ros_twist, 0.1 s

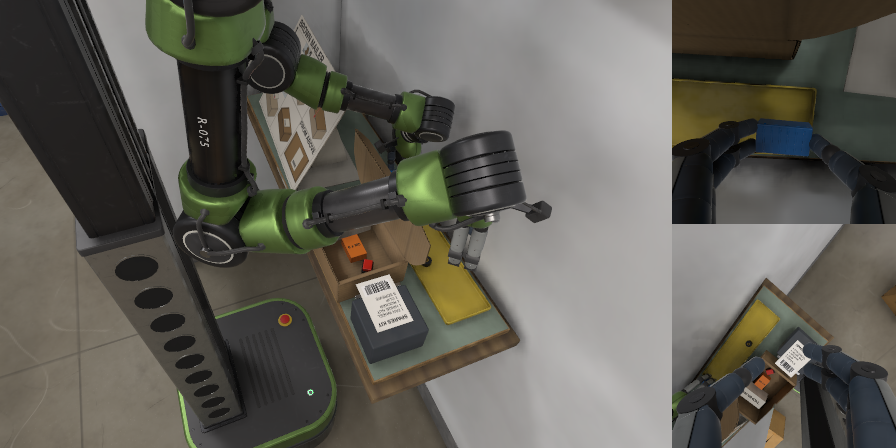R 361 -303 355, 14 0 -99, -70 -71 -10, 39, tips 0 -29 146, 12 28 147, -12 27 147. L 470 83 97, -9 1 -100, 4 100 0, 51, tips 0 34 145, 12 -34 146, -12 -34 146. Base. Camera 16 -600 885, 25 58 -77, 93 -37 2

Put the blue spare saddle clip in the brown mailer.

right_twist: {linear: {x: 0.000, y: 0.000, z: 0.000}, angular: {x: 0.00, y: 0.00, z: 0.00}}
right_gripper: {position: 0.040}
right_thumb: {thumb_x: 0.000, thumb_y: 0.000, thumb_z: 0.000}
right_index: {index_x: 0.000, index_y: 0.000, index_z: 0.000}
right_middle: {middle_x: 0.000, middle_y: 0.000, middle_z: 0.000}
left_twist: {linear: {x: 0.001, y: -0.011, z: 0.061}, angular: {x: -0.08, y: 0.01, z: 0.00}}
left_gripper: {position: 0.036}
left_thumb: {thumb_x: 0.000, thumb_y: 0.000, thumb_z: 0.000}
left_index: {index_x: 0.000, index_y: 0.000, index_z: 0.000}
left_middle: {middle_x: 0.000, middle_y: 0.000, middle_z: 0.000}
cmd_vel: {linear: {x: 0.000, y: 0.000}, angular: {z: 0.00}}
